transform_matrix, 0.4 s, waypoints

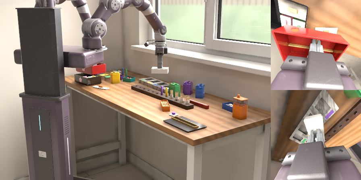R 468 -419 965, 0 0 -100, -98 -20 0, 11. L 357 -12 945, 0 0 -100, -40 -91 0, 4. Base. Camera -1593 -1098 1371, 90 37 -25, 38 -93 -1
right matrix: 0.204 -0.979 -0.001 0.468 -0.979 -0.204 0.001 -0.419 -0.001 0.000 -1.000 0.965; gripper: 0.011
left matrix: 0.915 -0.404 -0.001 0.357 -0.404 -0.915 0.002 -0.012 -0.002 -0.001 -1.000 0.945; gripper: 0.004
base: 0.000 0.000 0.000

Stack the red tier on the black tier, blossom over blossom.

right matrix: 0.204 -0.979 0.001 0.467 -0.979 -0.204 0.003 -0.419 -0.002 -0.001 -1.000 0.966; gripper: 0.000
left matrix: 0.915 -0.404 -0.001 0.356 -0.404 -0.915 0.005 -0.011 -0.002 -0.004 -1.000 0.945; gripper: 0.000
base: 0.025 0.045 0.001
